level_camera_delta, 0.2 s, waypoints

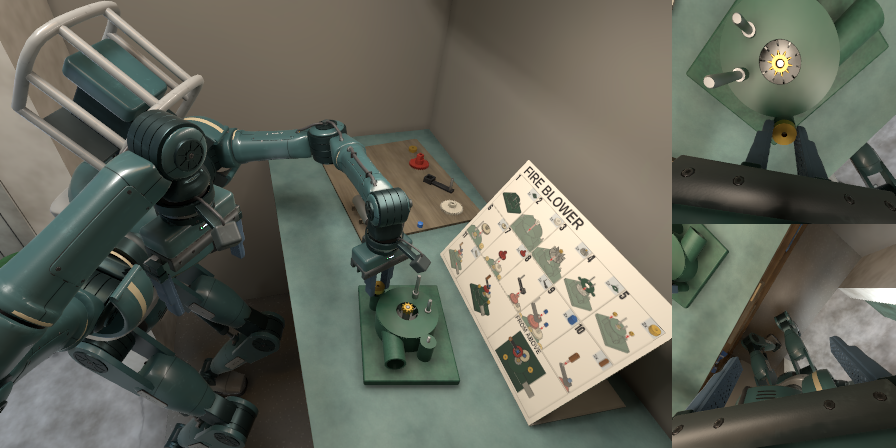R -175 430 372, -1 100 0, -52 0 -86, 110. L 89 647 535, -1 100 0, -85 -1 -53, 27. Base. Camera 733, 0 67 75, 100 -1 0

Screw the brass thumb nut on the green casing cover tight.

R500500500 L502499499500500499473 B500500500
